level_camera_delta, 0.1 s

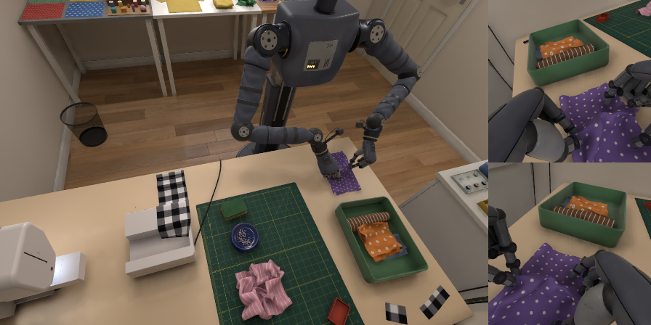R 489 900 616, 49 86 13, 26 1 -97, 44, tips 15 6 124, 15 87 125, 6 44 74, -10 40 66, -21 39 59. L 574 879 641, -39 92 -11, -26 1 97, 0, tips 17 -35 125, 17 -49 125, 6 -45 62, -10 -43 56, -22 -42 51. Base. Camera 1677, 6 81 58, 100 -8 0

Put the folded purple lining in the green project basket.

R506501501500500499499t500500500i499500500m500500500r500500500l500500500 L500500500t501476491i504523489m500500500r500500500l501501500 B500500500
